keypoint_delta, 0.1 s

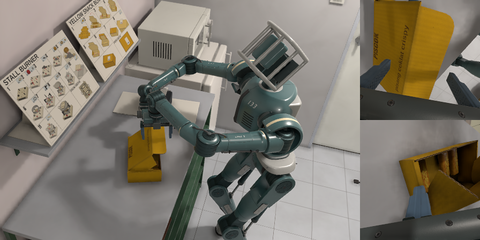R -104 1229 1352, 6 82 -57, 9 -58 -81, 0. L -50 1130 1230, 3 100 1, 100 -3 9, 110. Base. Camera 1308, 3 64 77, 100 -5 0

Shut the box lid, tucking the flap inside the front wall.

R500512500498500499498500499 L498531500504500501495500500 B500500500
